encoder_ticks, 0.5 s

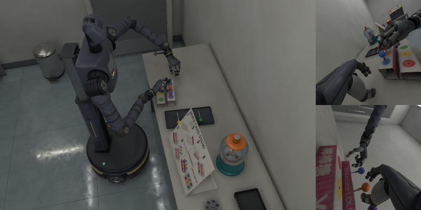R joints 19 18 -72 97 -80 -29 60, 466 113 866, 89 23 -39, 6 79 61, 42, tips 15 18 124, 24 75 126, 6 76 126, -10 40 66, -22 39 59. L joints 44 67 -76 88 -30 31 93, 501 272 833, 11 -38 -92, -58 72 -37, 42, tips 15 -18 124, 23 -76 125, 7 -75 125, -10 -40 66, -21 -39 59. Torso joints 727. Base. Camera 539 -1342 2453, -7 63 -78, 100 4 -6
2259,2253,1229,3157,1137,1713,2728,42,15,18,124,24,75,126,6,76,126,-10,40,66,-22,39,59,2551,2810,1181,3053,1711,2400,3107,42,15,-18,124,23,-76,125,7,-75,125,-10,-40,66,-21,-39,59,727,0,0,2048

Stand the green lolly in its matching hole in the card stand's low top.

2271,2295,1251,3322,1379,1622,2524,42,14,19,125,24,76,126,6,76,126,-10,40,65,-21,39,59,2551,2810,1181,3052,1711,2400,3107,42,15,-18,124,23,-77,125,7,-75,125,-10,-40,66,-21,-39,59,727,0,0,2048
